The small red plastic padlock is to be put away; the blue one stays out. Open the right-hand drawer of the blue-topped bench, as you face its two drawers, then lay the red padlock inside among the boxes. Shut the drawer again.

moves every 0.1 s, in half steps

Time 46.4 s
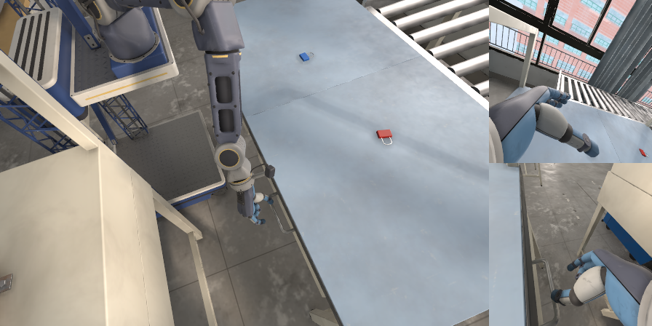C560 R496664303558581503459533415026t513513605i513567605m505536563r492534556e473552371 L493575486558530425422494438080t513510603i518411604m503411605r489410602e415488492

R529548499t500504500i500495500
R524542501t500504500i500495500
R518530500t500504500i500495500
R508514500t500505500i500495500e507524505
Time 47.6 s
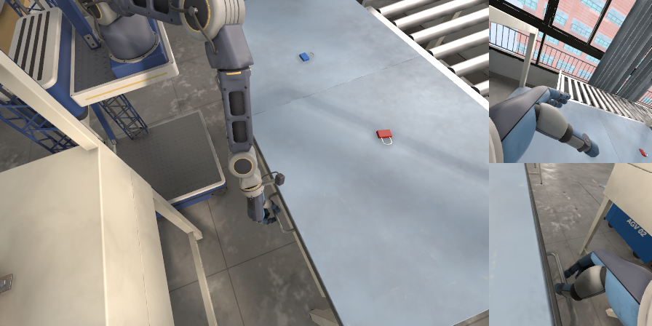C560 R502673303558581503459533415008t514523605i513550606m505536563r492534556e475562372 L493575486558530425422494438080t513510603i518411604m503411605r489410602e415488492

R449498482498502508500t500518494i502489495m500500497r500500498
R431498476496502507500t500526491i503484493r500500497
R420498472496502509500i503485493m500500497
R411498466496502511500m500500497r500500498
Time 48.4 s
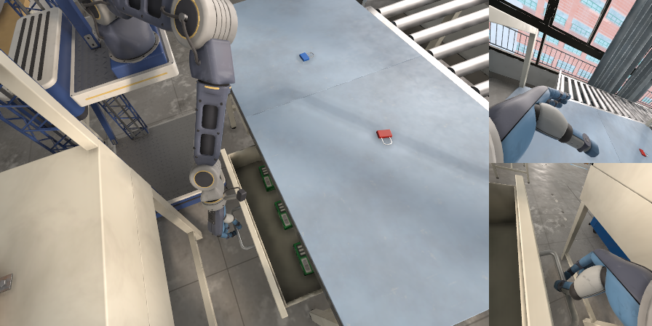C560 R470673292547588497452523415002t517526605i514544603m506537556r492534550e471564366 L493575486558530425422494438080t513510603i518411604m503411605r489410602e415488492

R407498465496502511500t497522492m500500498r500501498
R410498468496502511500
R414498469496502509500
R426498473496502509500m500501498r500501498e482516478
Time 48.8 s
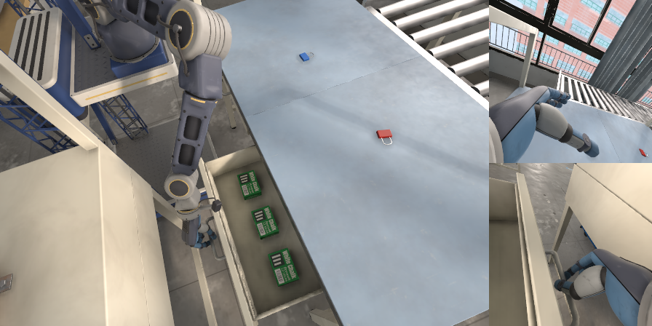C560 R452673285540591494450517415002t517526605i514544603m506537554r492535549e467568361 L493575486558530424422494438080t513510603i518411604m503411605r489410602e415488492

R439498478496502507500e481510480
R458500486
R471500490499502504500
Rt496520492r500501500
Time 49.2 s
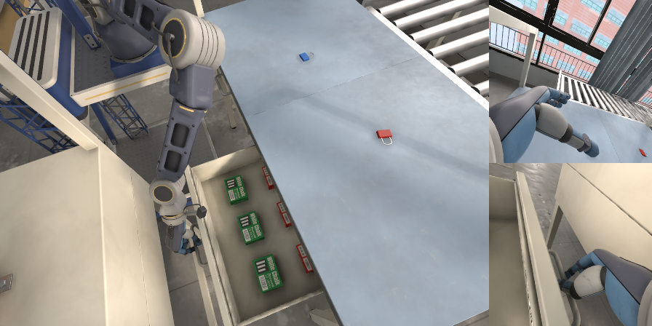C560 R443674282536593493448514416002t517527604i514545603m506538553r492536547e464569358 L493575486558530425422494438080t513510603i518411604m503411605r489410602e416488492

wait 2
R496498499t496515495i502489495
R494496499t499505499i501496499
R493496496t500499500i500501500
R493494496t500497500i500503500
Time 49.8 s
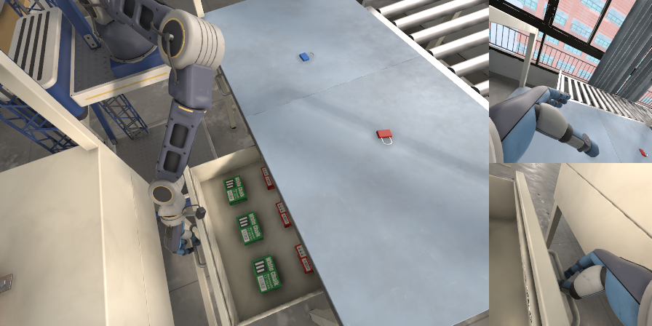C560 R442673281536593493448513416004t518525605i514545604m506538553r491537547e464569357 L493575486558530425422494438080t513510603i518411604m503411605r489410602e416488492

R490482498t499497499i499505500
R488466500t497486499i499519501m500499504r500498503
R485440501498496502500t495480499i499522502m500499503r500497505
R485414503495492507500t496486500i500518501m500499506r500498506
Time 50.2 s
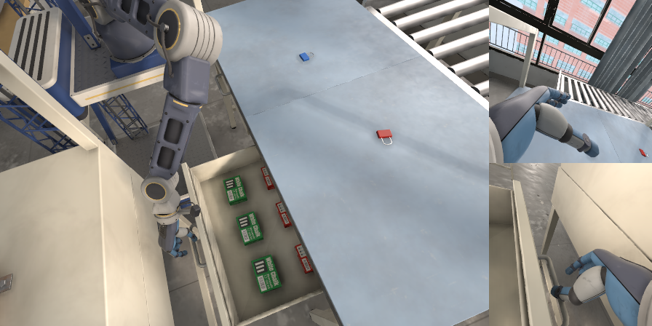C560 R440666281535593492448512415025t516512605i513562605m506537555r492534550e464564358 L493575486558530425422494438080t513510603i518411604m503411605r489410602e416488492

R495394505488482520500t498495500i500509500m499500505r500499505
R509382506482472531500t499500500m499500505e551458571
R532390514479466537500r500500502e560474589
R552408525481462537500m500500502
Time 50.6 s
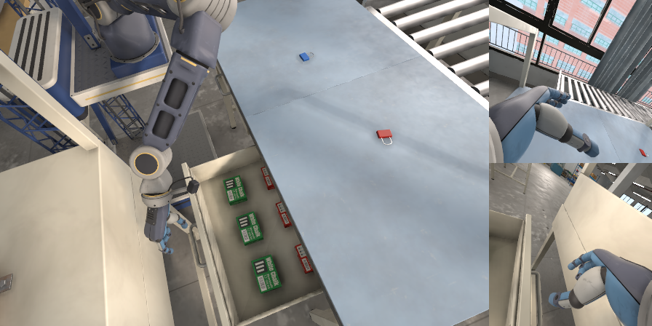C560 R442643283518597485464493407035t513506604i513571605m505536561r492533555e474554372 L494575486558530425422494438080t513510603i518411604m503411605r489410602e415488492

R580434538483460535500
R601458548488460530500
R614476553491460525500
R616486553494460521500e530514596
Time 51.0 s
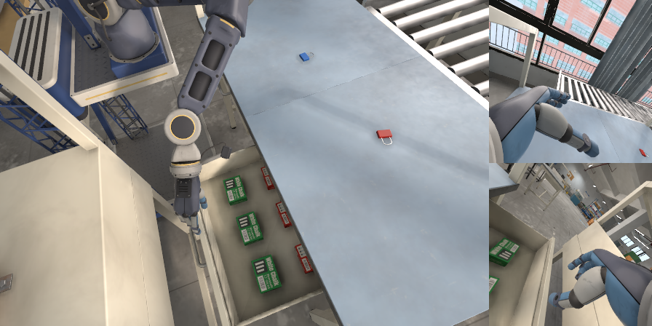C560 R462633292501598478497478402035t513506604i513571605m505537562r492534555e485557395 L493575486558530425422494438080t513510603i518411604m503411605r489410602e415488492

R616488555495460517500e520508583
R616488555498460512500e514500576
R616488555498460510500e508500563
R614488553498458508500e505494558
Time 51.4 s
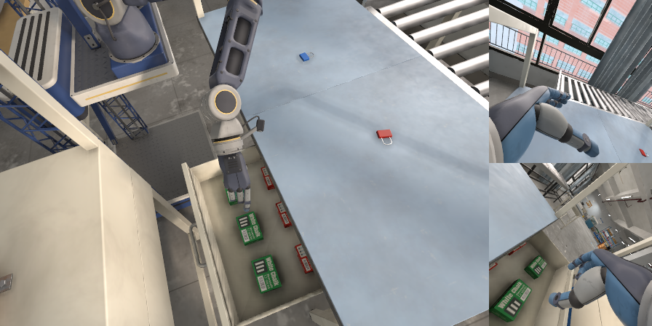C560 R484631303497597476524477406035t513506604i513571605m505537562r492534555e488558412 L493575486558530425422494438080t513510603i518411604m503411605r489410602e415488492

R614486553499458506500e503494549
R612488554501456504500
R614488555501456504500
R612490554499456504500
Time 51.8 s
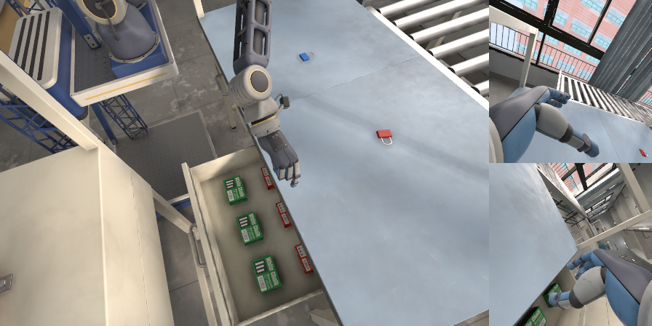C560 R512628316501597475557479421035t513506604i513571605m505537562r492534555e489557421 L493575486558530425422494438080t513510603i518411604m503411605r489410602e415488492

R613492557497454504500
R611496558497452506500
R610498560495452505500
R610500560493454507500
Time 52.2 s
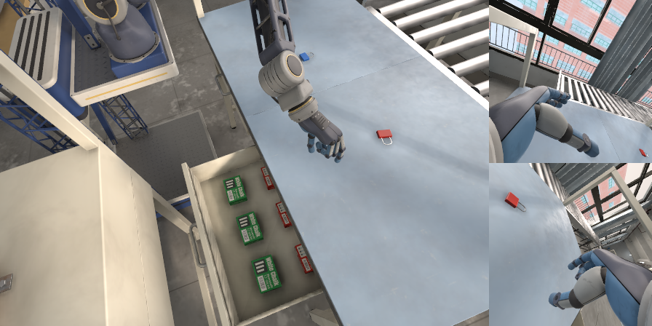C560 R533627327505596474579480442035t513506604i513571605m505537562r492534555e489559425 L493575486558530425422494438080t513510603i518411604m503411605r489410602e415488492

R610502564492454511500
R609504566489454512500
R607508566487454514500
R605510565486454518500
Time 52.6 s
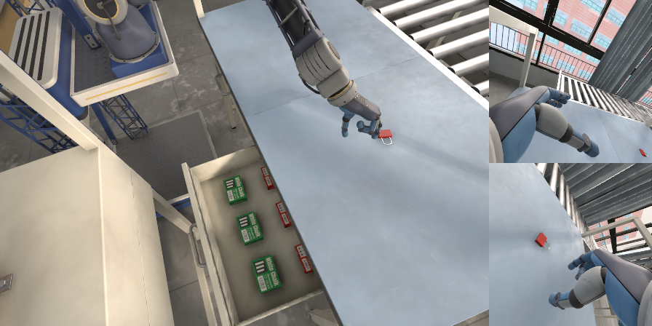C560 R560629343507595468597486478035t513506604i513571605m505537562r492534555e489563425 L493575486558530425422494438080t513510603i518411604m503411605r489410602e415488492

R596510560488458520500
R582508551488466518500
R558506538491476513500
R534504525495484507500
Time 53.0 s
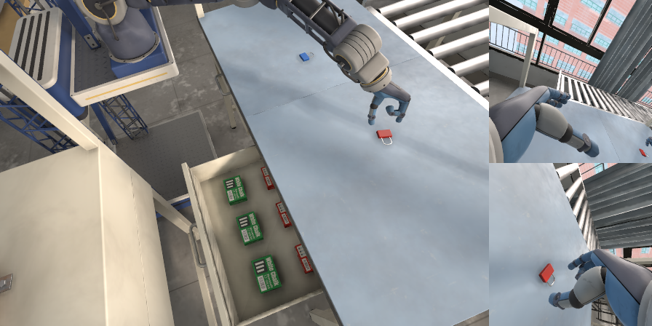C560 R578631354503592461600498504035t513506604i513571605m505537562r492534555e489569418 L493575486558530425422494438080t513510603i518411604m503411605r489410602e415488492

R514500511
hold
R498498500500500500500
hold
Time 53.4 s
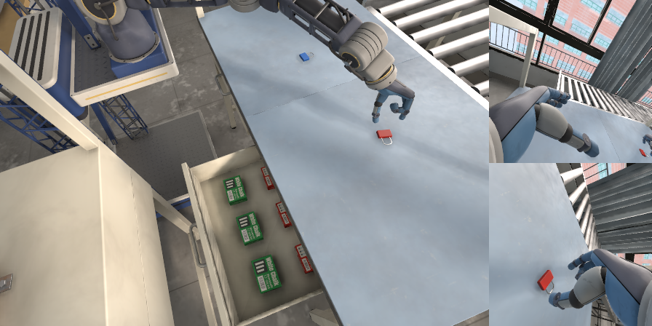C560 R580632355503592460600500508035t513506604i513571605m505537562r492534555e489571416 L493575486558530425422494438080t513510603i518411604m503411605r489410602e415488492

hold
R500506500
R502516498500502500500
R505532497500504500500e497534485
